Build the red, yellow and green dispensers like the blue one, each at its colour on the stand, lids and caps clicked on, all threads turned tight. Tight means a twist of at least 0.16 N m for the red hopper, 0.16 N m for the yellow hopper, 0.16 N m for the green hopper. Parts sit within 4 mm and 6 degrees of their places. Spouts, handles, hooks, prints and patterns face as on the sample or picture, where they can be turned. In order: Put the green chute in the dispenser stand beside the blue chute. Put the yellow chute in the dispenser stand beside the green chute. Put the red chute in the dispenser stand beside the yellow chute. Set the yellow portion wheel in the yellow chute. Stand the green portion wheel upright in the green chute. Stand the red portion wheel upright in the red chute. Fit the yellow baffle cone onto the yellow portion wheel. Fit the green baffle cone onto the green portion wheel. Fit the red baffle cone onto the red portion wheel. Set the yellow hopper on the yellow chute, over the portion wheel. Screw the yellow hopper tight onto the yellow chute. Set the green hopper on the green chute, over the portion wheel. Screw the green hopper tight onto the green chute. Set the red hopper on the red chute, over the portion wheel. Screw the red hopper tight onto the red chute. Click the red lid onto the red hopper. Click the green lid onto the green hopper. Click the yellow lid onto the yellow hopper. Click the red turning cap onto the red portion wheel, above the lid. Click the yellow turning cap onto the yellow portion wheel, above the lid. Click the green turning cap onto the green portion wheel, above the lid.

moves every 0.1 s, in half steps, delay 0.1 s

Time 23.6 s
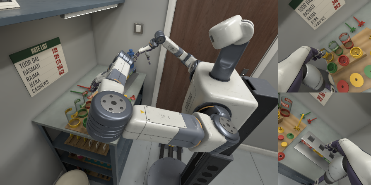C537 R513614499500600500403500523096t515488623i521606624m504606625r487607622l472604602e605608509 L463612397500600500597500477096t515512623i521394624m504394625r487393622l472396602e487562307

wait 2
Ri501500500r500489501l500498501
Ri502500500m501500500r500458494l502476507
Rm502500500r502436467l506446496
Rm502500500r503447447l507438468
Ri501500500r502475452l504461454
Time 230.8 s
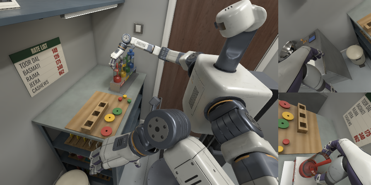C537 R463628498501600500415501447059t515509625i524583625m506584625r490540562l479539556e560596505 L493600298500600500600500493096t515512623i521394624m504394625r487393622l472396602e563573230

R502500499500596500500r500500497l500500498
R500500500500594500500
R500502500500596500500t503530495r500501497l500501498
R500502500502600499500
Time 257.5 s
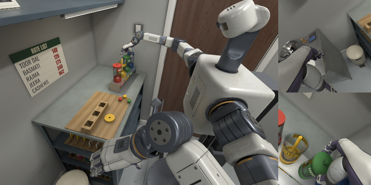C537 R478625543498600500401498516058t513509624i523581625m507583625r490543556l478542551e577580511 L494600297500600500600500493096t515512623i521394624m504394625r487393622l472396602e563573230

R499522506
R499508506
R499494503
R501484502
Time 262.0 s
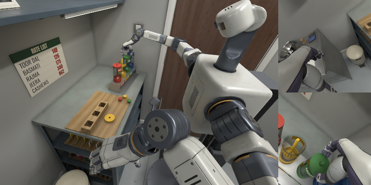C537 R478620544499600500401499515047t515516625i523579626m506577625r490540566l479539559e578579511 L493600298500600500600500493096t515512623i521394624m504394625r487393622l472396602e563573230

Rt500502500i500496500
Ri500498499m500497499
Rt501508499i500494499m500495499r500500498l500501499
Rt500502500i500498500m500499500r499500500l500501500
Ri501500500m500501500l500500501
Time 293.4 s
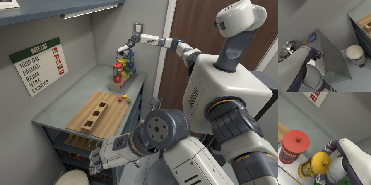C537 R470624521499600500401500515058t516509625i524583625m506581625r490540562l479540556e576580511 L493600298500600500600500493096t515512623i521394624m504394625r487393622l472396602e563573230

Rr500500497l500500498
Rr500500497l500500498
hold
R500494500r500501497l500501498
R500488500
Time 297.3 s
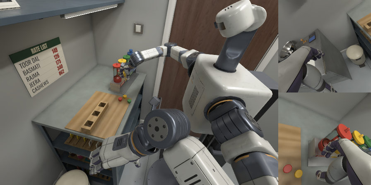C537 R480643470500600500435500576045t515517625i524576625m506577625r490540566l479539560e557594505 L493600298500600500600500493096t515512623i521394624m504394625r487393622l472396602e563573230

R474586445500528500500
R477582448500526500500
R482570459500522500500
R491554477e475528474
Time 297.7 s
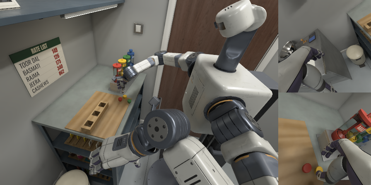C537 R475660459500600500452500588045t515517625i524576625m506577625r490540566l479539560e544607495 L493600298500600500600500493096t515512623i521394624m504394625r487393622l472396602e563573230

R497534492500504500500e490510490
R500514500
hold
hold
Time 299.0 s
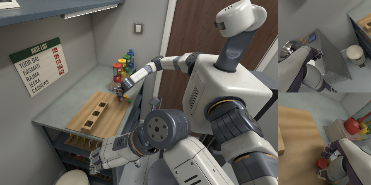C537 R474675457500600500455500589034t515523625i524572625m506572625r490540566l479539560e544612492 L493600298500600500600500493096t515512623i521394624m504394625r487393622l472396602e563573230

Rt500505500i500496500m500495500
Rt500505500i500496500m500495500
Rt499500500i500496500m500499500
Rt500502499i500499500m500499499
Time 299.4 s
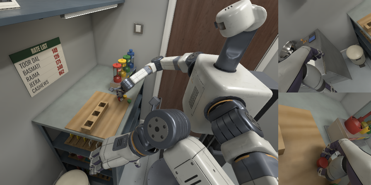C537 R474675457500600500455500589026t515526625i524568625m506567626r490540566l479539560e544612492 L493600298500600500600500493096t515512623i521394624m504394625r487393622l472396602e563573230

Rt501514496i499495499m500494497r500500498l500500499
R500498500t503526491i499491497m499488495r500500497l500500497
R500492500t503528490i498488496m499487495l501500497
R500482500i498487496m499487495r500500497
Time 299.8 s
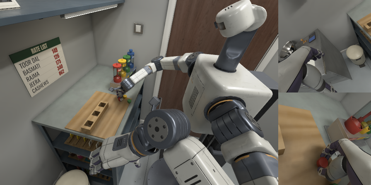C537 R474675457500600500455500589023t516529624i524567625m506567625r490540564l479539558e544612492 L493600298500600500600500493096t515512623i521394624m504394625r487393622l472396602e563573230

R500474500m500487495r500500497l501501498
R500470500t502525491l500500498
R500474500r500500497l500500498
R498480501r500500497l500500498
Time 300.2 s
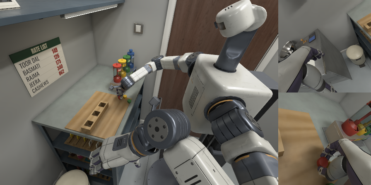C537 R474670457500600500455500589023t516529624i523567625m506566625r490540561l479540555e544610493 L493600298500600500600500493096t515512623i521394624m504394625r487393622l472396602e563573230

R500488500
R500496500r500501497l500501498
hold
Rt502527490i499486496m500487495l500501498
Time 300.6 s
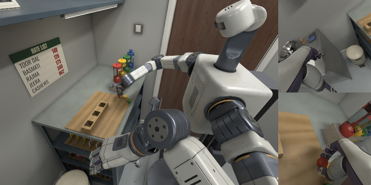C537 R474667457500600500455500589023t516529624i523567625m506566625r490540558l479540553e543609493 L493600298500600500600500493096t515512623i521394624m504394625r487393622l472396602e563573230

R500498500
R499482506500494500500t502528489m500486494r499501499l500501499
R496462515500488500500i498486495e512472521
R493434529498480501500r499502499e522454531
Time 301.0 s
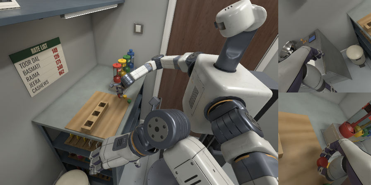C537 R473665457500600500452500588022t515529624i524567625m506567625r490541556l478541551e544607495 L493600298500600500600500493096t515512623i521394624m504394625r487393622l472396602e563573230

R492412537500474500500t503529489i497485495m499485494e530446537
R491398543500470500500e539442539
R491396543500468500500e537442533
R489394544500468500500
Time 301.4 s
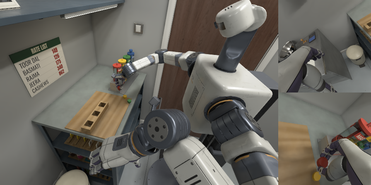C537 R472647465500600500437500577022t515529624i523566625m506566625r490543556l478542551e552595502 L493600298500600500600500493096t515512623i521394624m504394625r487393622l472396602e563573230

R489392544500466500500
R488398550498466501500
R486404561498466501500
R484412572501466502500
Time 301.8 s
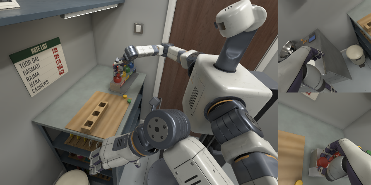C537 R469625475500600499420500560022t515529624i523566625m506566625r490543556l478542551e560586507 L493600298500600500600500493096t515512623i521394624m504394625r487393622l472396602e563573230

R481422581501466502500
R478436585500468500500
R478452585500470500500
R485484559501478502500
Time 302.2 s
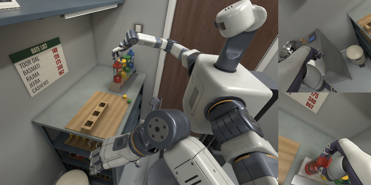C537 R465610492500600499408500539022t515529624i523566625m506566625r490543556l478542551e565582509 L493600298500600500600500493096t515512623i521394624m504394625r487393622l472396602e563573230

R493510532501488502500
R498520511
R499514503
R500508500
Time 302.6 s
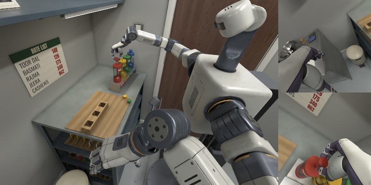C537 R464611498499600499405499532022t515529624i523566625m506566625r490543556l478542551e566582509 L493600298500600500600500493096t515512623i521394624m504394625r487393622l472396602e563573230

hold
R500502500
hold
hold
R500504500
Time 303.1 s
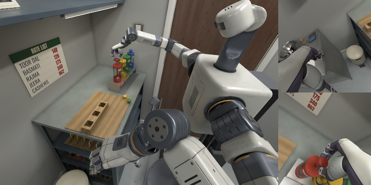C537 R464612498499600499405499532022t515529624i523566625m506566625r490543556l478542551e566582509 L493600298500600500600500493096t515512623i521394624m504394625r487393622l472396602e563573230

R501508497502500499500
R502510499
R500512500
R500514500
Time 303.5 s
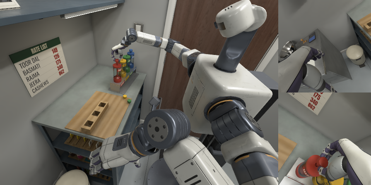C537 R464614498499600500405499532022t515529624i523566625m506566625r490543556l478542551e567583509 L493600298500600500600500493096t515512623i521394624m504394625r487393622l472396602e563573230

R500514500
R500514500
R500512500
R500508500
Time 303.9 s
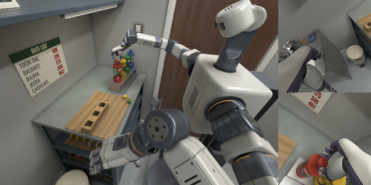C537 R464616498499600500405499532022t515529624i523566625m506566625r490543556l478542551e567583509 L493600298500600500600500493096t515512623i521394624m504394625r487393622l472396602e563573230

hold
hold
hold
R500518500
R500530500
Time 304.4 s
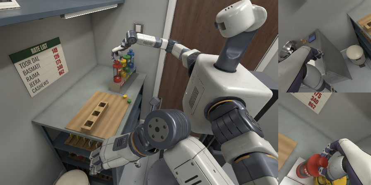C537 R463616498498600500405498532022t515529624i523566625m505566625r490543556l478542551e567583509 L493600298500600500600500493096t515512623i521394624m504394625r487393622l472396602e563573230

R500542500
R501550502
R499550503
hold
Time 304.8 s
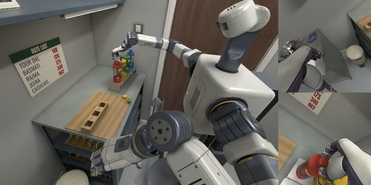C537 R464617498496600501405496532022t515529624i523567625m505566624r490543556l478542551e568583509 L494600297500600500600500493096t515512623i521394624m504394625r487393622l472396602e563573230

R498538504
R498528504
R498514504
R499502503
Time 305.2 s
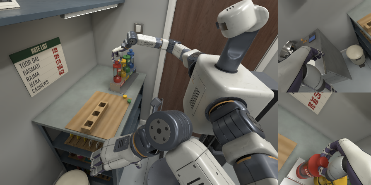C537 R464617498498600500405498532022t515529624i523567625m505566624r490543556l478542551e567583509 L493600298500600500600500493096t515512623i521394624m504394625r487393622l472396602e563573230

R500492500e498488501
R500486500e497492499
R500484500e497496499
hold
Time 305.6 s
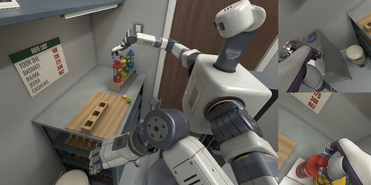C537 R464615498499600500405499532022t515529624i523567625m505566625r490543556l478542551e567582509 L493600298500600500600500493096t515512623i521394624m504394625r487393622l472396602e563573230

hold
hold
R500504500
R500510500t502523492i499489497m500489496
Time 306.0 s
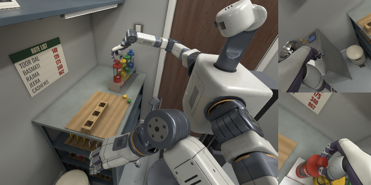C537 R463615498499600500405499532022t515529624i523567625m505566625r490543556l478542551e567582509 L493600298500600500600500493096t515512623i521394624m504394625r487393622l472396602e563573230

R500512500t501508498i500496499m500496499
R500510500t500499500i500501500m500501500
R500508500t500497500i500503500m500503500
Rt500496500i499505500m500505500
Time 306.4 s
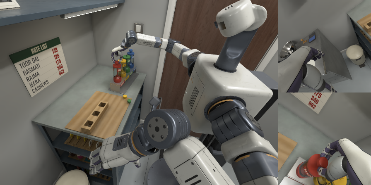C537 R463617498499600500405499532026t515527624i524568625m505568625r490543556l478542551e567582509 L493600298500600500600500493096t515512623i521394624m504394625r487393622l472396602e563573230

Rt500489500i500511500m500511500r500500503l501498502
Ri500508500m501508500r500499504l501497503
R500500500t500493500i500504500m501504500r500498507l501498506
R502496499t500498500i500499500r500499504l500499503
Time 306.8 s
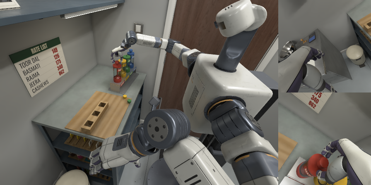C537 R463617498499600500405499532045t515517624i524577625m506577625r490541560l479539554e567583509 L493600298500600500600500493096t515512623i521394624m504394625r487393622l472396602e563573230

R502480499r500501504l500500502
R503464498i500500501r500500502l500500502
R511452480i500501500m500501500r500500502
R524452457500502500500
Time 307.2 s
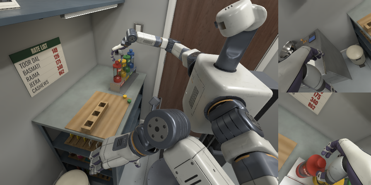C537 R465611497499600500405499532045t515517624i524577626m506576625r490541564l478539558e567582509 L493600298500600500600500493096t515512623i521394624m504394625r487393622l472396602e563573230

R538478432r500499501l501500502
R547510419500504500500r500499501
R544548426499504498500
R534578440499504498500r500500501
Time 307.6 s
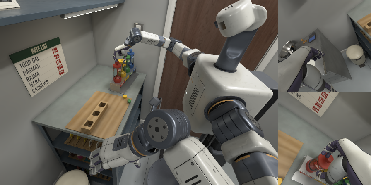C537 R473612482499600500406499534045t515517624i524577625m506577625r490540565l479539559e570581510 L493600298500600500600500493096t515512623i521394624m504394625r487393622l472396602e563573230

R525600456499504498500r500500501
R518604466
R516606470500502500500
R516606470500504500500
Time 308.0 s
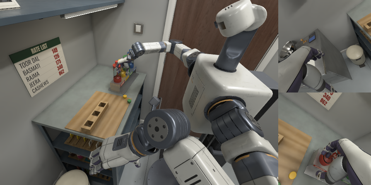C537 R478633474500600500407500537045t515517624i524577625m506577625r490540566l479539560e572585510 L493600298500600500600500493096t515512623i521394624m504394625r487393622l472396602e563573230

R518608470e489522495
R518606470500502500500e487524495
R515600473500502500500
R513594474500504500500
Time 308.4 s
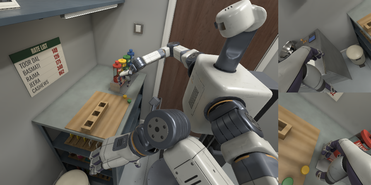C537 R481655467500600500408500538045t515517624i524577625m506577625r490540566l479539560e569590509 L493600298500600500600500493096t515512623i521394624m504394625r487393622l472396602e563573230

R509572484
R504550492
R502526499
hold
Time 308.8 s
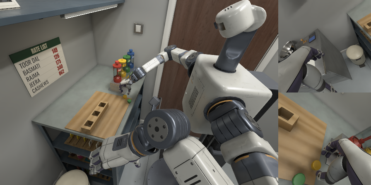C537 R482667465500600500408500540045t515517624i524577625m506577625r490540566l479539560e567595507 L493600298500600500600500493096t515512623i521394624m504394625r487393622l472396602e563573230

hold
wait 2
R498510501
R498522501497500499500
R498530501
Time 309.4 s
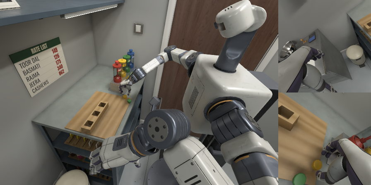C537 R482669465500600500408500540045t515517624i524577625m506577625r490540566l479539560e567596507 L493600298500600500600500493096t515512623i521394624m504394625r487393622l472396602e563573230

R499530503t500505500i500496500m500495500
R500528500
R502524499t500505500i500496500m500495500
R502514499t500504500i500496500m500495500
